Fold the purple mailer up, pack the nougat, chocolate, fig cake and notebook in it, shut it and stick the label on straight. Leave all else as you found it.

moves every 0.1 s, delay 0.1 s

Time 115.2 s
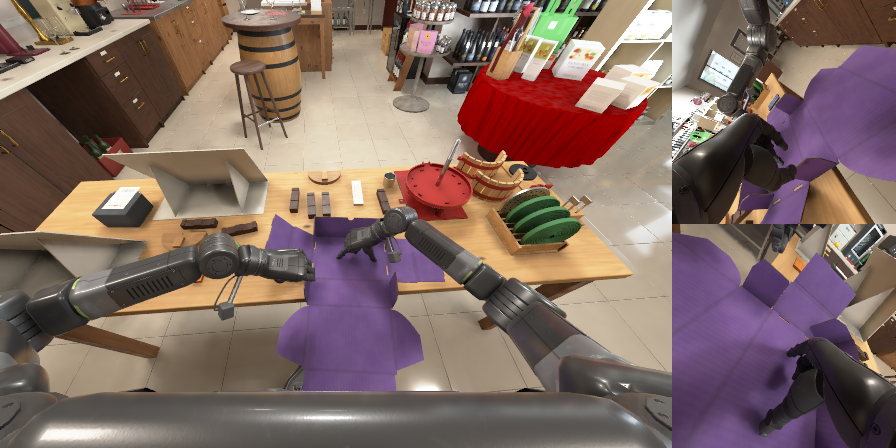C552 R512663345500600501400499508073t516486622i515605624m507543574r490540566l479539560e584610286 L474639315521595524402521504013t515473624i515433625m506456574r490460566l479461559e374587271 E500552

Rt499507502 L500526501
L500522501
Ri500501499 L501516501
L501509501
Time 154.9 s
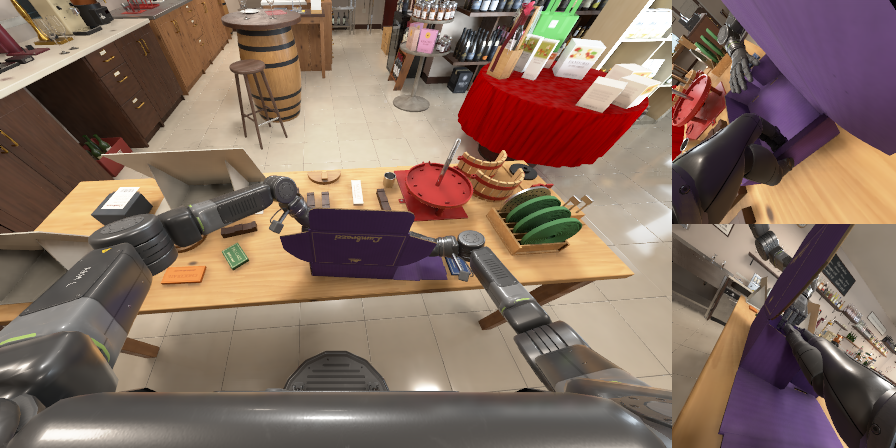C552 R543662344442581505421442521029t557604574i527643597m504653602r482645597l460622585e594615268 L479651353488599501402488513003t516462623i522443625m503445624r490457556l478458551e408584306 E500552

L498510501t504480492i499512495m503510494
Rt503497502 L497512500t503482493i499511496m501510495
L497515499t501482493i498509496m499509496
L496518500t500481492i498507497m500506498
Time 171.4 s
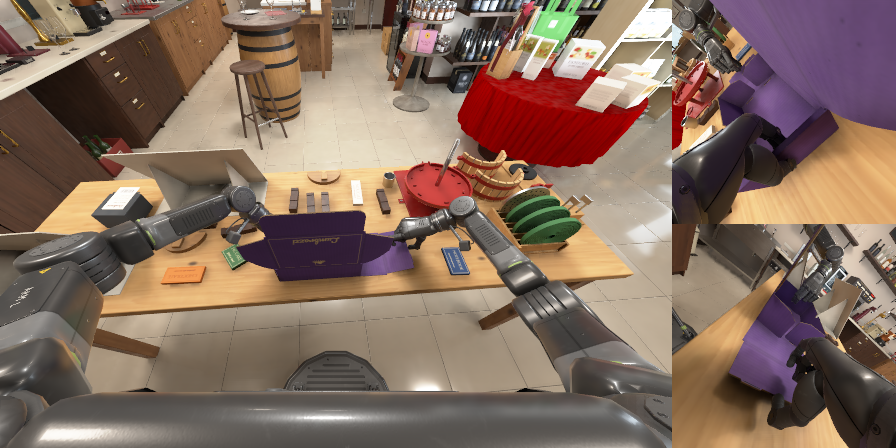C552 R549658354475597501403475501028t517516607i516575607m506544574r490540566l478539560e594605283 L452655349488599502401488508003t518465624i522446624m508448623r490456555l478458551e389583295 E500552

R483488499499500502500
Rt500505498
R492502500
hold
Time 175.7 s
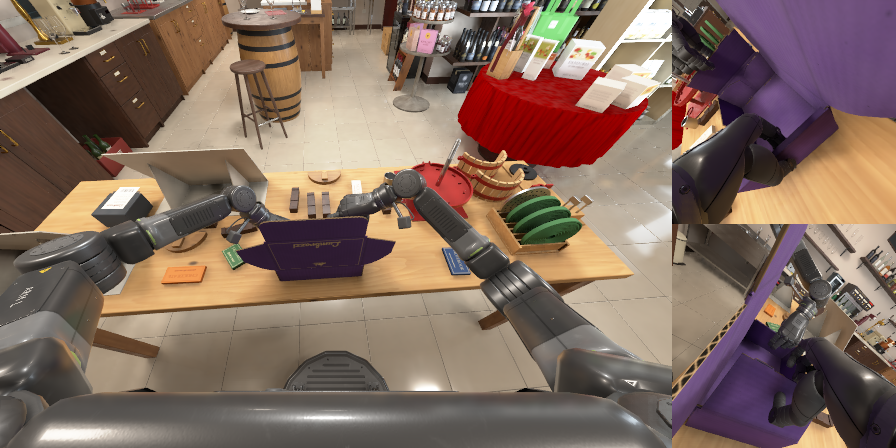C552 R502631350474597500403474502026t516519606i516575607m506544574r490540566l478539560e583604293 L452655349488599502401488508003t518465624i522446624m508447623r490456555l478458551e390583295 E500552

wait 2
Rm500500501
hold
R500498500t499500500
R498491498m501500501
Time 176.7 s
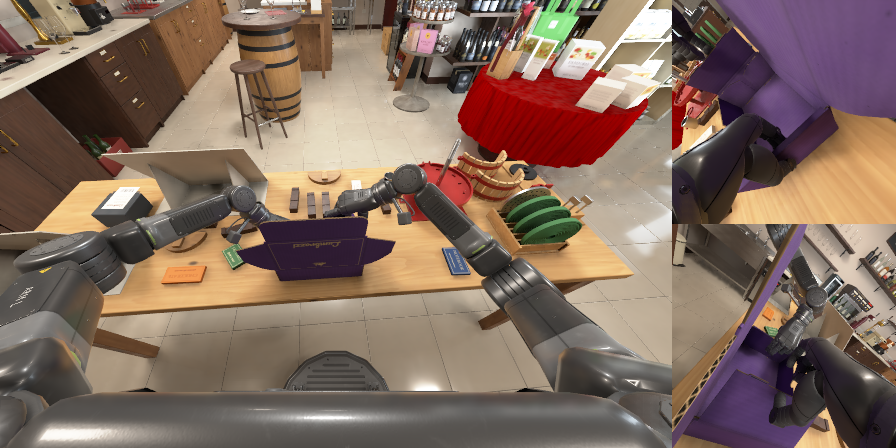C552 R500623348474597500403474502026t516519606i516575607m506544574r490540566l478539560e583603294 L452655349488599502401488508003t518465624i522446624m508447623r490456555l478458551e390583295 E500552

hold
R500500500
hold
hold
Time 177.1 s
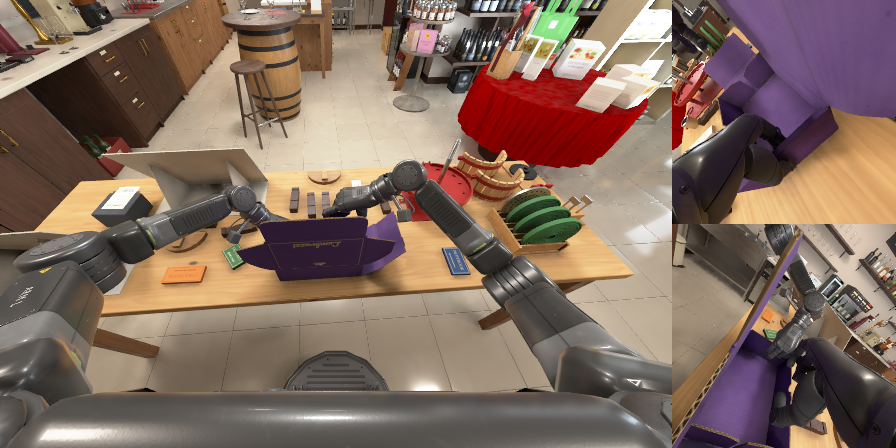C552 R499622348474597500403474502026t516519606i516575607m506544574r490540566l478539560e583602294 L452655349488599502401488508003t518465624i522446624m508447623r490456555l478458551e390583295 E500552

Rt501499503i500502505m500500503
Rt502493511i501511513m499503518
Rt503482516i502522516m499519539
Rt500474513i504522511m500551545
Rt498478505i505515504m501553531
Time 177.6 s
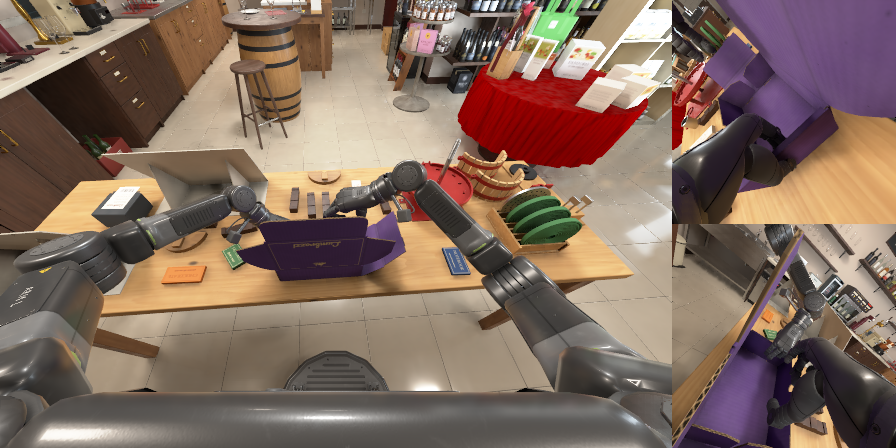C552 R499622348474597500403474502065t518500623i518598625m505564615r490540566l478539560e583602294 L452655349488599502401488508003t518465624i522446624m508447623r490456555l478458551e390583295 E500552

Rt498489500i505507500m501537510
Rt498495499i504504499m501519500
hold
hold
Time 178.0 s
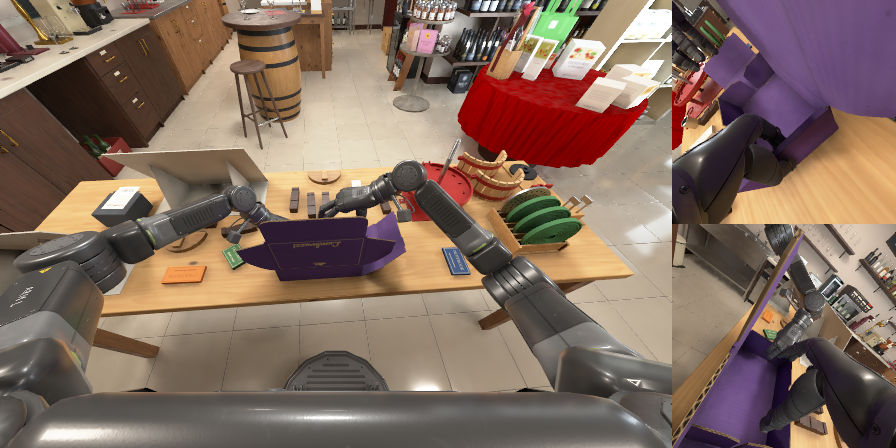C552 R499622348474597500403474502096t516488623i524605624m506604626r490540566l478539560e583602294 L452655349488599502401488508003t518465624i522446624m508447623r490456555l478458551e390583295 E500552

R503500501i500498501m500500499
R517499504500502502500t500506501i500490501m500493500
R533497507500504504500t500511501i500485501m500488500
R548496510501506506500t500513501i500488500m500487500
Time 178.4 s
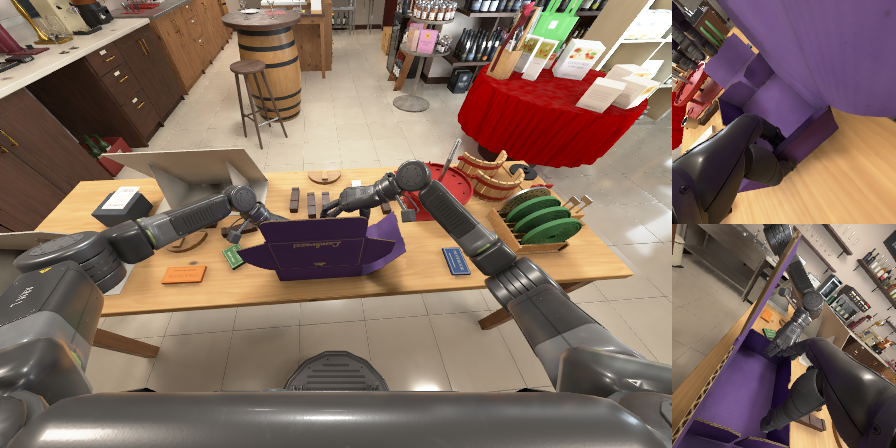C552 R505622349472596501404472504088t515494624i524595626m506599625r490540566l478539560e587602292 L453655349488599502401488508003t518465624i522446624m508447623r490456555l478458551e390583295 E500552

R556496511501506507500t500513500i500490500m500488500
R560496512501507507500t500512500i500488500m500488500
R560496512500507508500t500513500i500489500m500488500
R559501511500507508500t500512500i499496500m500495500l500500499
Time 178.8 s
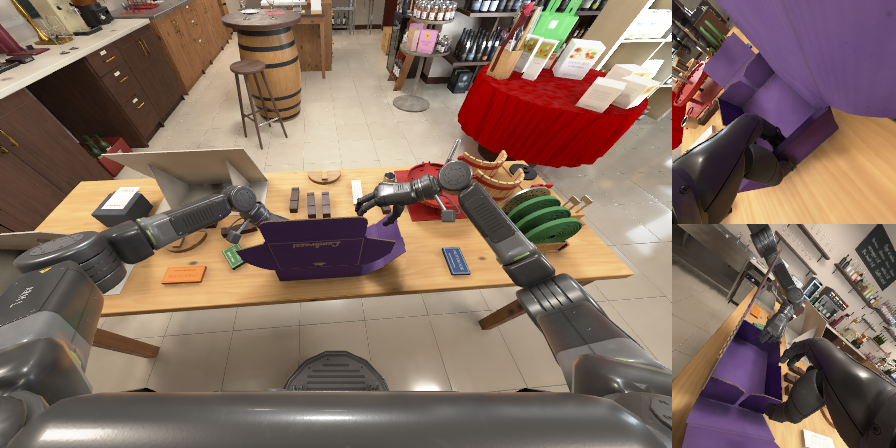C552 R528620354462593505408462512057t515510624i524581625m506583625r490540566l478539560e598602283 L452655349488599502401488508003t518465624i522446624m508447623r490456555l478458551e390583295 E500552

R557507509501506509500t500501500i500499500
R554519507502506511500t500499500i500499500m500499500
R550530505503506513500t501514498i500490499m500491499r500501499l501500499
R538542503503505513500t500502500i500499500m500498500r500500501l501500500
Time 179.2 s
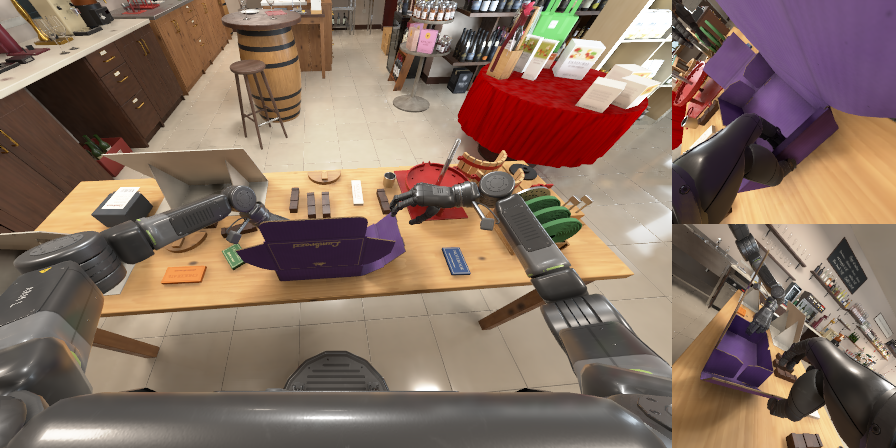C552 R549626356449585511417448519046t515516624i524577625m506579625r490540565l478539559e603604275 L452655349488599502401488508003t518465624i522446624m508448623r490456555l478458551e390583295 E500552

R522546501503503512500t500507500i500498500m500496500r500501500
R501542500502500510500t499494501i500504501m500503501r500500501l500500501
R485532499501498507500i500502500e482511506
R471517498501495504500i500502500m500502500e485508507
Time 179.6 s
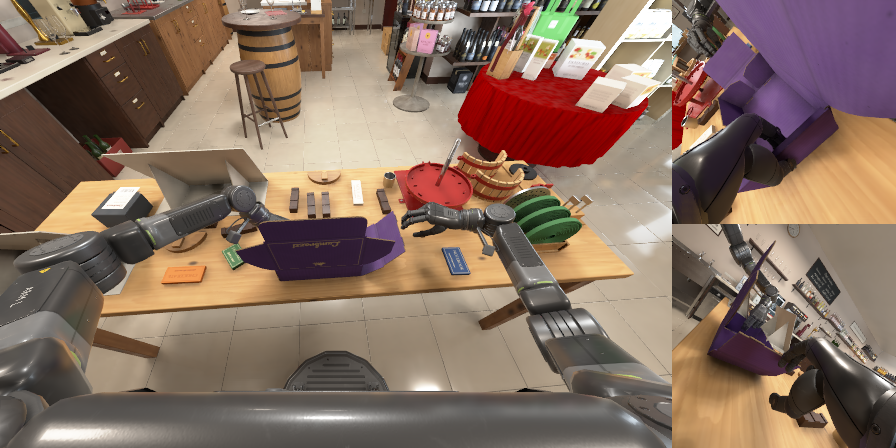C552 R552642356437576515426435518045t515517625i524577626m506578626r490540566l479539560e596610274 L452655349488599502401488508003t518465624i522446624m508447623r490456555l478458551e390583295 E500552

R464506498501494502500e486506506
R460500498501493502500
R461500498500492503500
R463501497500491504500
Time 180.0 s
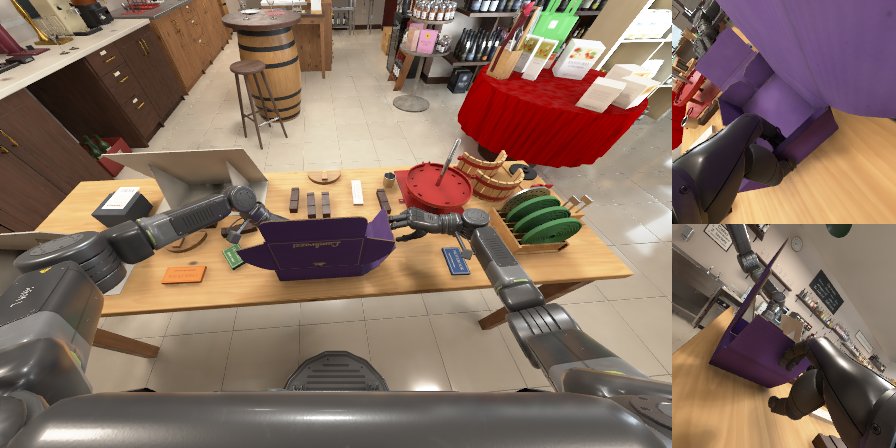C552 R537644355433574509427433510047t515516625i524578626m506578625r490540566l479539560e590613277 L452655349488599502401488508003t518465624i522446624m508447623r490456555l478458551e390583295 E500552

R466501497500490505500
R468501497500489507500
R471500498500489509500
R474500499500490509500i500501500
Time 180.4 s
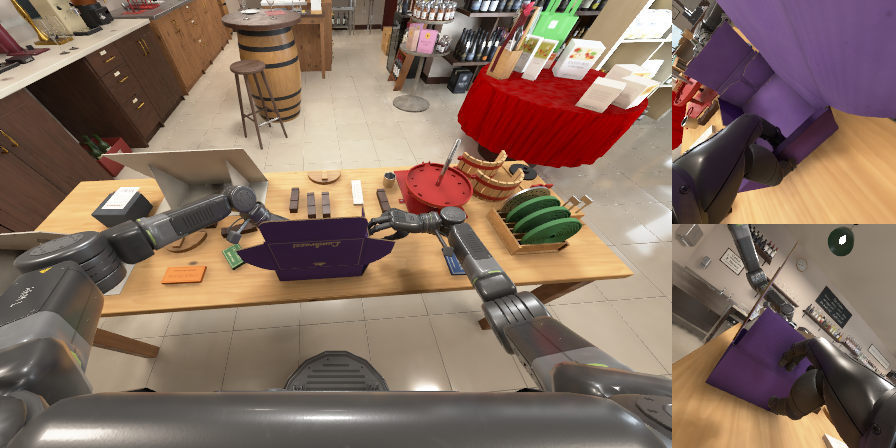C552 R524644353426567499433426500047t515516625i524577625m506578625r490540566l479539560e580613284 L452655349488599502401488508003t518465624i522446624m508448623r490456555l478458551e390583295 E500552

R476499499500491509500
R478497499500493505500
R479497498500495499500i501505500
R483499498501497492500m500502501
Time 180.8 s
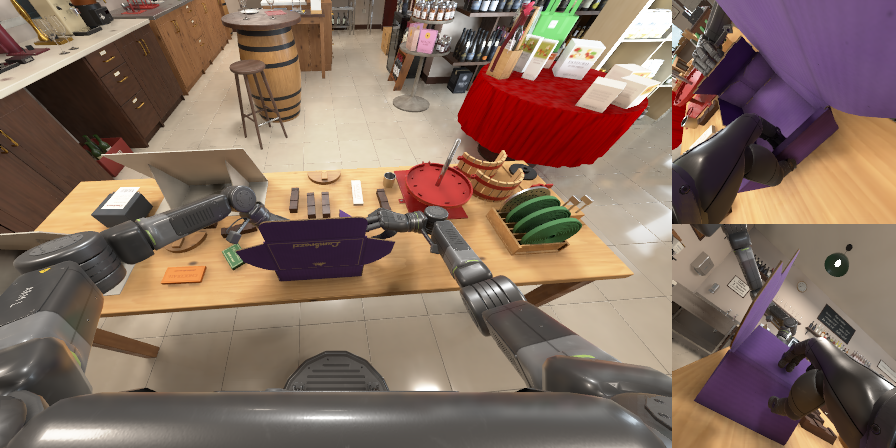C552 R515643352422561492439421493046t515515625i524578625m506576624r490540566l479539560e573612290 L452655349488599502401488508003t518465624i522446624m508448623r490456555l478458551e390583295 E500552

R488501499501499486500i500501500
R492502500502500482500i500499500m500504502e514499496
R493502500502500481500e515496497
R493503500502500482500
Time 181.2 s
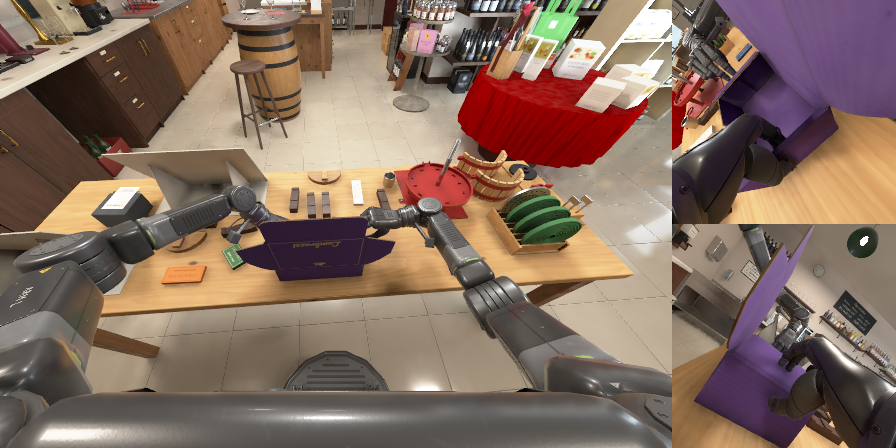C552 R512643352436577493424436491048t515515625i524579625m506579625r490540566l479539560e577611289 L452655349488599502401488508003t518465624i522446624m508448623r490456555l478458551e390583295 E500552

R494503500502500481500
R495504500502500481500
R495504500502500481500
R495505500502500481500
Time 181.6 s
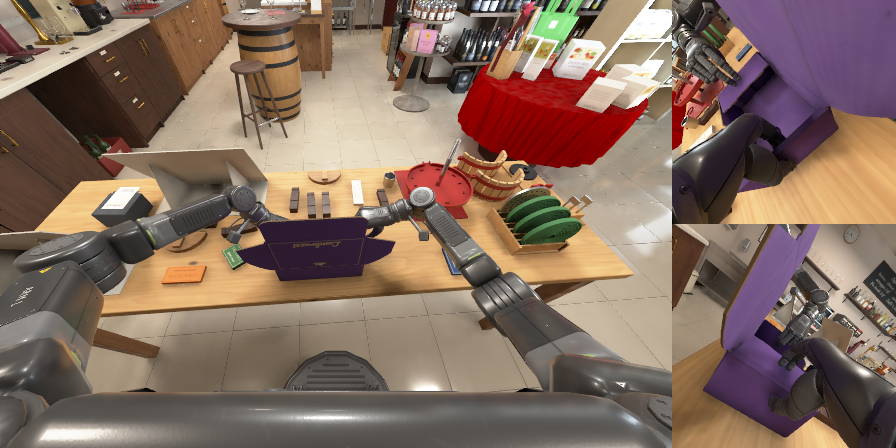C552 R511645352458591495410458489049t515515625i524579625m506580626r490540566l479539560e579609290 L452655349488599502401488508003t518465624i522446624m508447623r490456555l478458551e390583295 E500552

R495505500502501481500
R496506500502501481500m500499500
R496506500502500482500
R496506500502499482500
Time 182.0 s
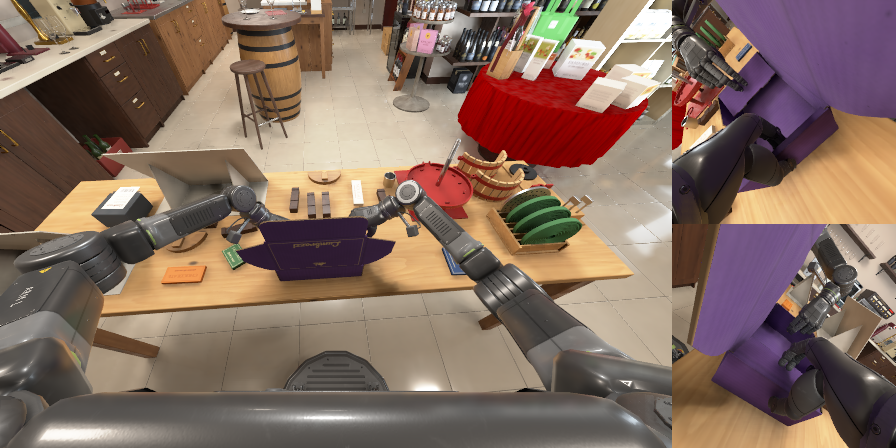C552 R510648352483598498402483489049t515515625i524579625m506580626r490540566l479539560e580605293 L452655349488599502401488508003t518465624i522446624m508447623r490456555l478458551e390583295 E500552

R496506500502499481500m500498500
R496506500502500481500
R496507500502500482500
R497509500502500482500
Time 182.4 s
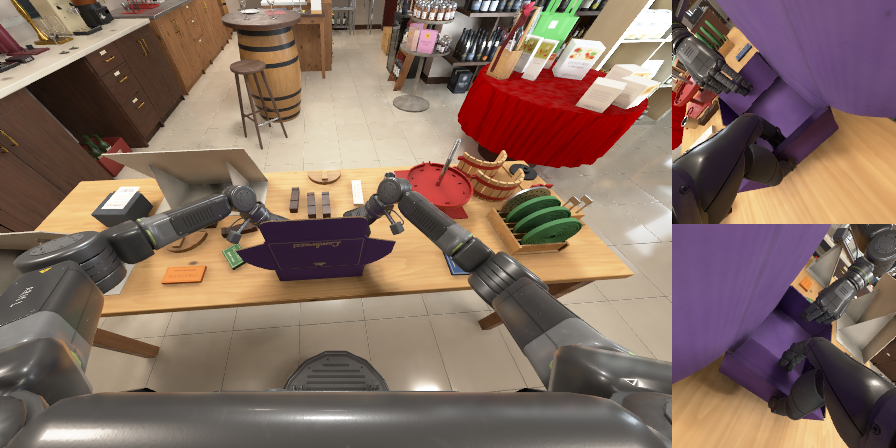C552 R509650352508600501401508488048t515515625i524579625m506579626r490540566l479539560e576602298 L452655349488599502401488508003t518465624i522446624m508447623r490456555l478458551e390583295 E500552

R499510500502500483500m501499499
R499508500502500487500
R500506500501500492500
hold
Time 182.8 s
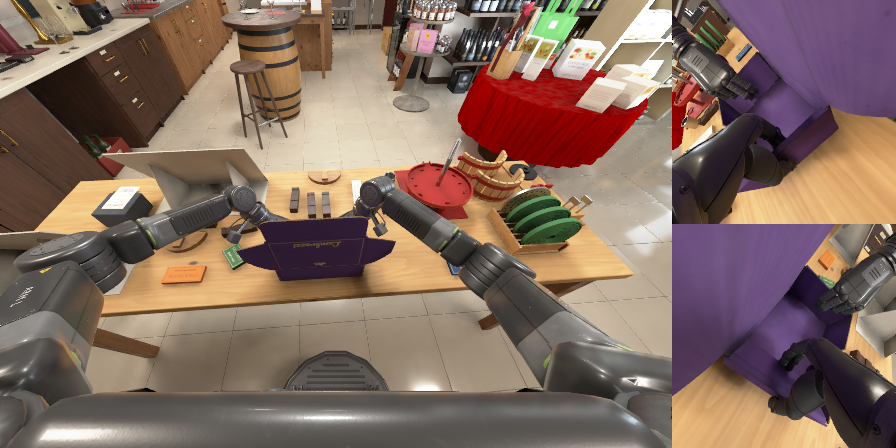C552 R509653352527596503404527489048t515515625i524579625m507578624r490540566l479539560e572600301 L453655349488599502401488508003t518465624i522446624m508447623r490456555l478458551e390583295 E500552

R501501501500500499500m499500501
hold
Rm499500501
R501501500t501501499
Ri500495500
hold
R502500501t500501500i499500500m500499500
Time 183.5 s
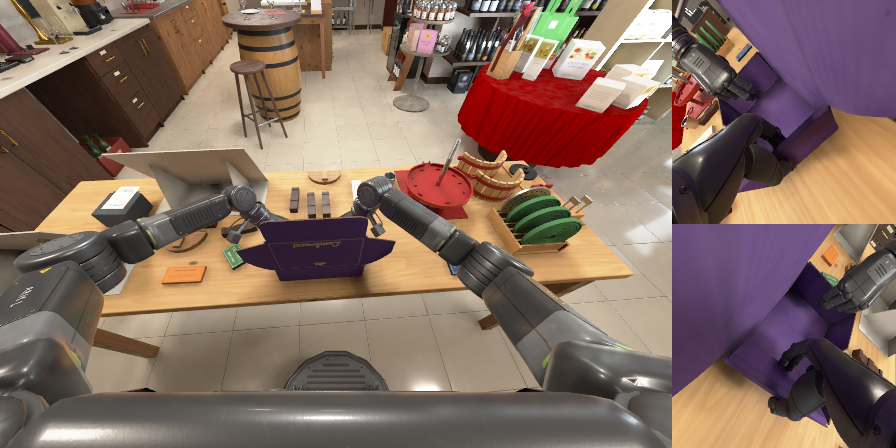C552 R509653352527596503405528489048t515515624i524577625m506578625r490540566l479539560e572600301 L453655349488599502401488508003t518465624i522446624m508447623r490456555l478458551e390583295 E500552

R504500501500500501500t500508500i499498500m500496499r500500499l500500499
R505499501500500502500r500500498l500500498
R505499501499500502500i500496500
R505498501499500502500t500504499i500495499m500495499r500500498
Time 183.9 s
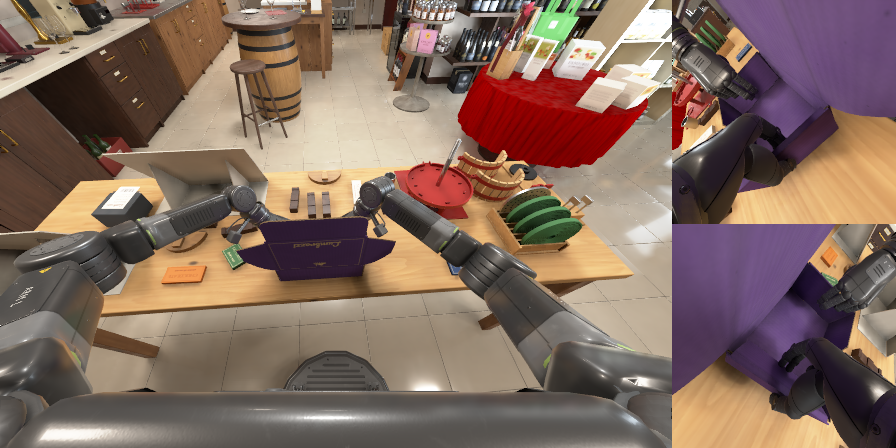C552 R510653352526597503404526489041t515521624i523577625m506577625r490540565l478539558e573600300 L453655349488599502401488509003t518465624i522446624m508447623r490456555l478458551e390583295 E500552

R505499501500500502500i500494499m500495499
R505499501500500502500t500504500i500496500l501501499
R505499501500500502500i500497500m500496500
R506497501499500503500i500496500
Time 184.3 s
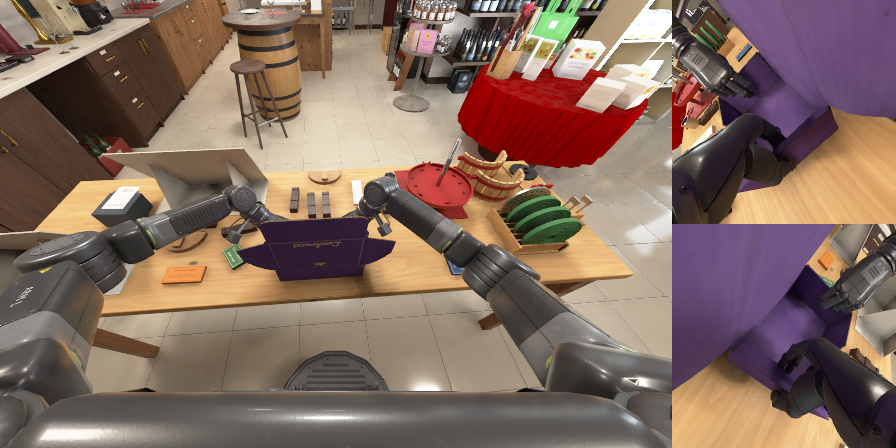C552 R512653352523597503403523489033t515525624i524574625m506574625r490540563l479540557e575601300 L453655349488599502401488509003t518465624i522446624m508447623r490456555l478458551e390583295 E500552

R506496501499500506500t500502500i500495500m500495500
R506494501499500508500t500503499i500495499m500495499
R505495501499500507500i499494499m500495499
Rt500503500
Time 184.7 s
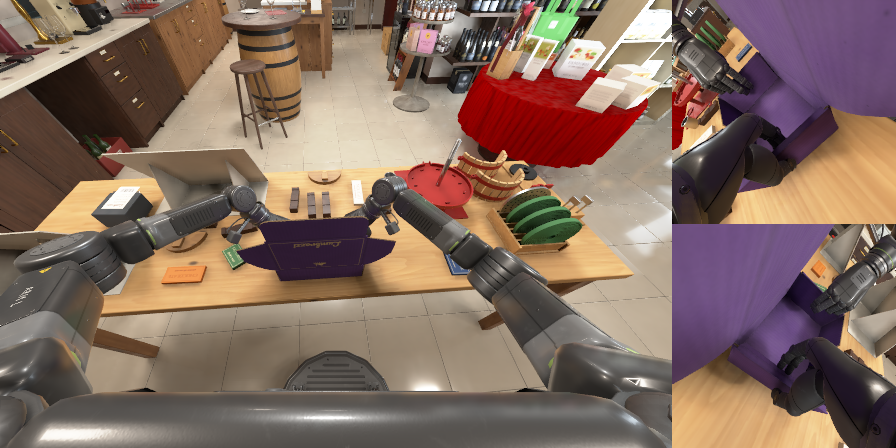C552 R513651352514599501402514488028t516528623i524571625m506571625r490540563l479540557e577601298 L453655349488599502401488508003t518465624i522446624m508447623r490456555l478458551e390583295 E500552

Rm500496499
R501500500t500501500 L501499500
Rt500501500i500495500m500496500
Rt500501500m500496500 L500500500500500500500
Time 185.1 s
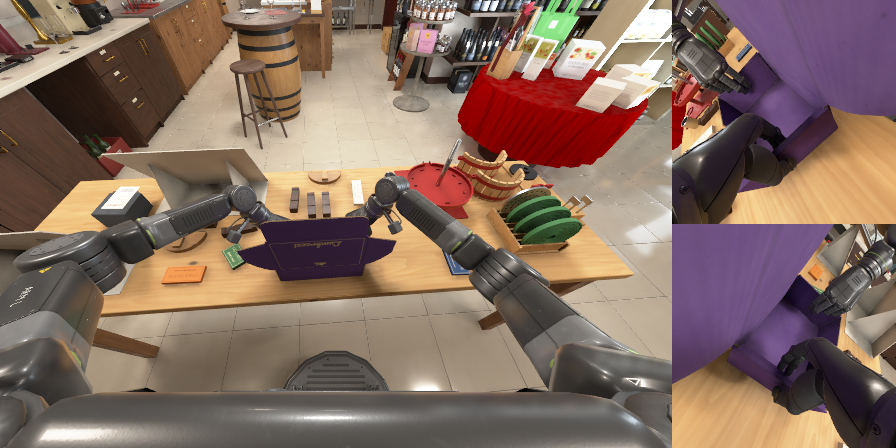C552 R513651352513599501402513488024t516529623i523569625m506569625r490540563l479540557e578601297 L453654349488599501401488509003t518464624i522445624m508447623r490457555l478458551e390583295 E500552

R501499499t500503500
Rt500504499i500496499m500497499 L499500499
Rt500505499m500496499
R501498499500500501500t500506499i500495499m500495499 L499504498
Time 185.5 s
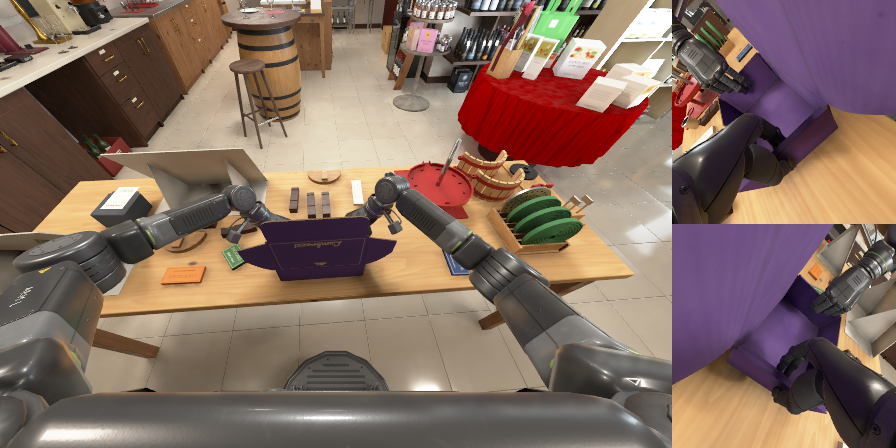C552 R513651352513599501402513488023t515530623i524568625m506568625r490540563l479540557e578601297 L453654349488599502401488509003t518464624i522445624m508447624r490456555l478458551e390583294 E500552

R502497499500500503500t501507499i499495499r500501499 L499508497499499501500
R503496499500500507500t501508498i499494499m500495498l500500499 L498510496
R503495500500500510500t501509497i499493499m500494498
R504496500499500512500t501510497m500493498r500500499
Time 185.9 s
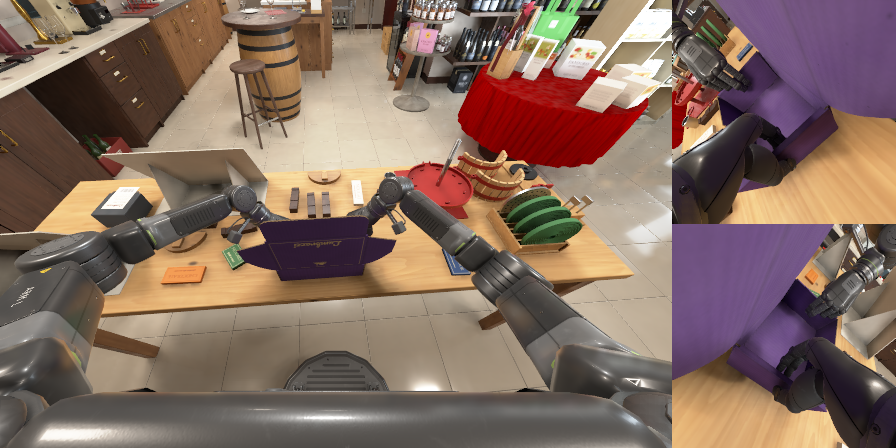C552 R513650352507600501401507488019t515532623i523566625m506566625r490541563l479540556e579602297 L453655349488599502401488508003t518465624i522446624m508447623r490456555l478458551e390583295 E500552

R504496500498500513500t502510497i499492498
R504497500498500514500t502511497i499492498m500494498l500500499
R503497500498500514500t502511497i499491498m499493498r500500499
R503497500499500514500t502511496i499491497m499492497
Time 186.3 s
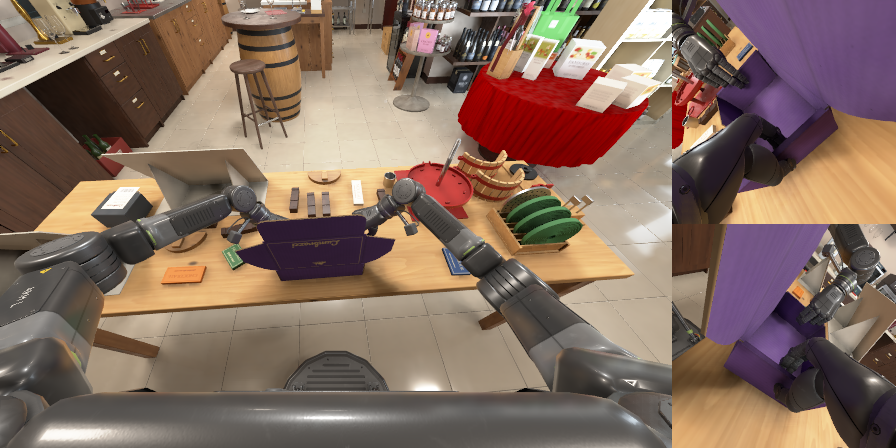C552 R514649352486599498402486488013t515536623i523564625m506564625r490541562l479540556e581605292 L453655349488599502401488508003t518465624i522446624m508447623r490457555l478458551e390583295 E500552

R504497500499500513500t502513496i499490497m499491497
R503497500499500510500t502514495i499489496m500490496
Rt502514495r500501499l500500499
Rt502514495i498487496m500488495
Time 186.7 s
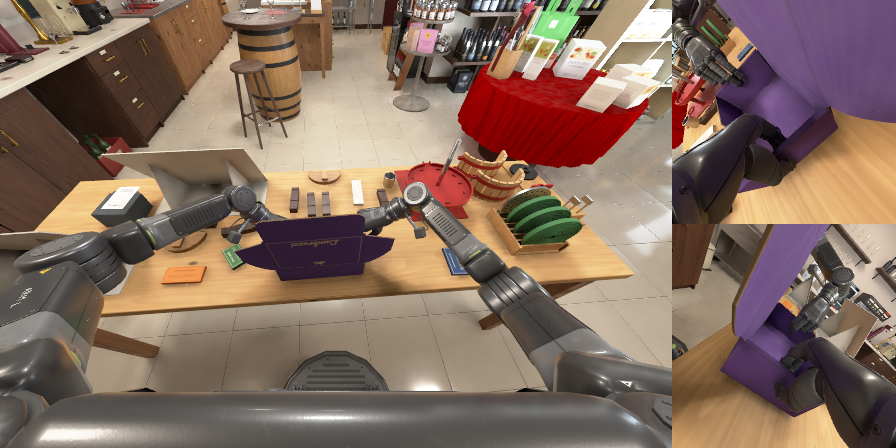C552 R514648352473596497404473489012t515537622i524564625m506564625r490541561l478540555e582607290 L453655349488599502401488508003t518465624i522446624m508447623r490457555l478458551e390583295 E500552

Rt503515495
Rt503517494
Rt503518493i499486495m499487494r499500499
hold
Rt502512496i499490497m499491496r500500499
R500499499t500503499i499498499m500498499r501500500
Rt500499500i499501500m500501500r501500501
Rt500499500i499502500m500501500
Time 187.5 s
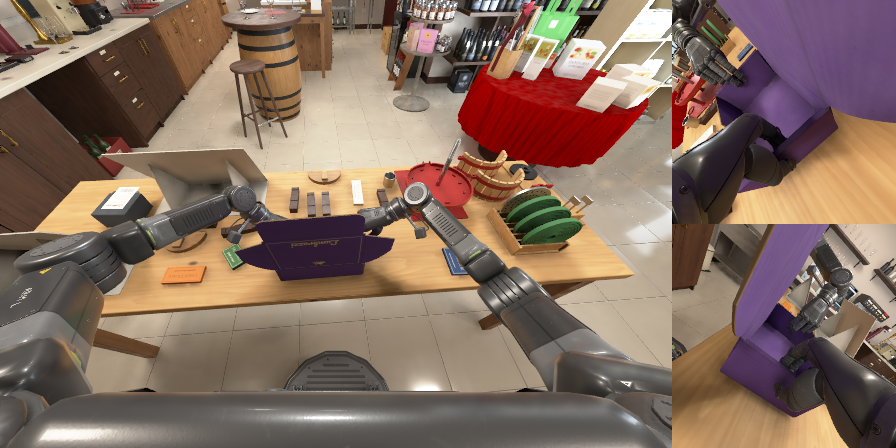C552 R514648352473596497404473489013t515536623i524565626m506564626r490542560l478540554e582607290 L453655349488599502401488508003t518465624i522446624m508447623r490457555l478458551e390583295 E500552

R500499499500500499500t500499500m500501500
R499500499501500493500
R497501500501500487500
R495502500502500482500t501502499m500498499
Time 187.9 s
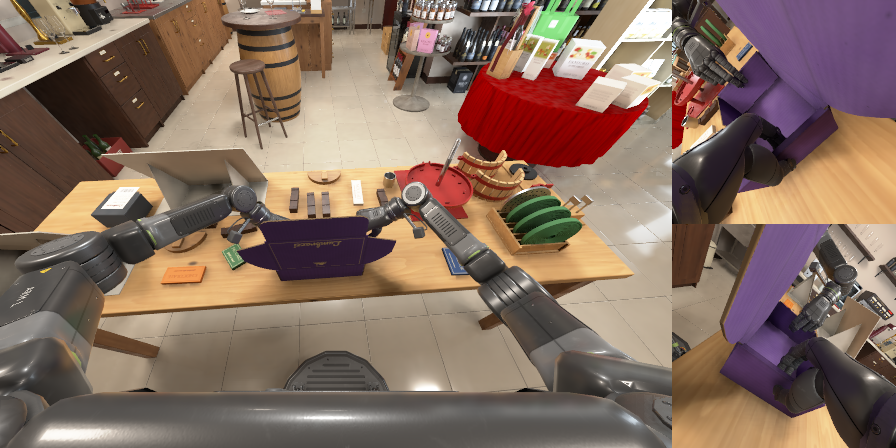C552 R514649352481598498403481488020t515532623i523568626m506568626r491542560l478540554e581606291 L453655349487599502401487508003t518465624i522446624m508447623r490456555l478458551e390583295 E500552

R495503499502500480500t501503499i500497500m501497499
R494503499503500479500i500498499
R494504499503500479500t500504499i500498499m500498499
R494505499502500481500
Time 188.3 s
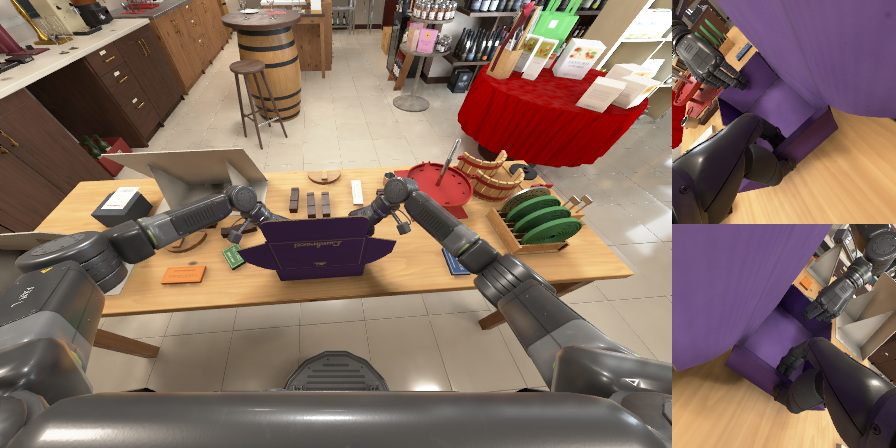C552 R513650352506600501401506488019t516532623i523566625m507566625r491542560l478540554e580603295 L453655349487599502401487508003t518465624i522446624m508447623r490456555l478458551e390583295 E500552

R495504499501500484500
R497503499501500490500t500502500i501500500r499499503l500499502
Rt500502500i501499500r499499505l501499505
Rt500506499i500498500m500497500r499499502l501500502
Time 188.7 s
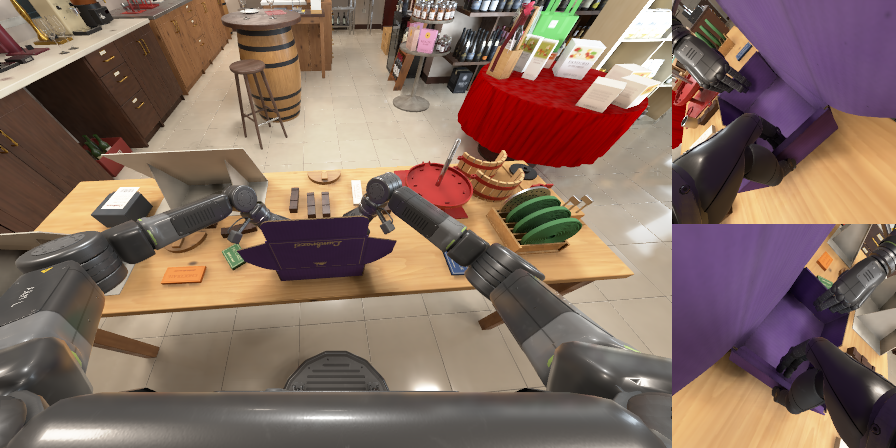C552 R513650352524597503404524489020t516530624i524565625m507565625r490541563l478539557e575600300 L453655349487599502401487508003t518465624i522446624m508447623r490456555l478458551e390583295 E500552

Rt500509498i499497499m500497499r500500497l501501498
Rt500507498i499498499r500500497
Rt500505499i500499500m500498500r500500497
Rr500501497l500501498
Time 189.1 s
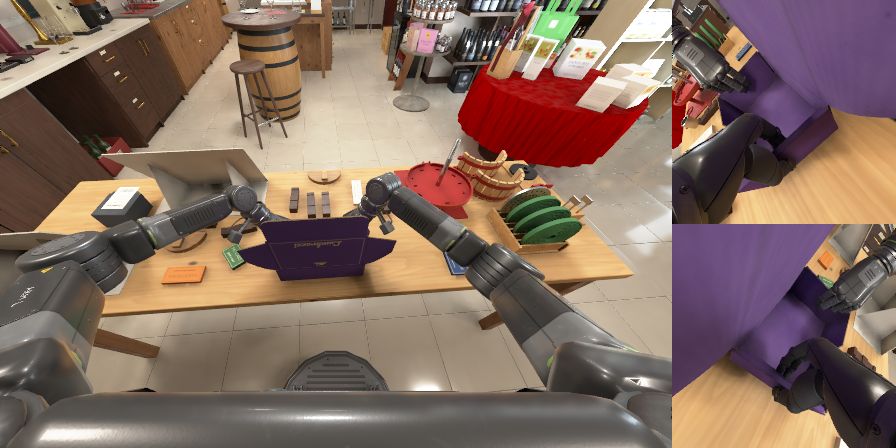C552 R513651352524597503404525489018t515531624i523564625m507564625r490540561l479540555e575600300 L453655349487599502401487508003t518465624i522446624m508447623r490456555l478458551e390583295 E500552

Rt502517495i500493499m499493498r500501498l500501499
R500500500t504531487i498486495m499486494
R501500500t505541478i497481492m499481490r500501499l500500499
R502500500r500501498l500501498
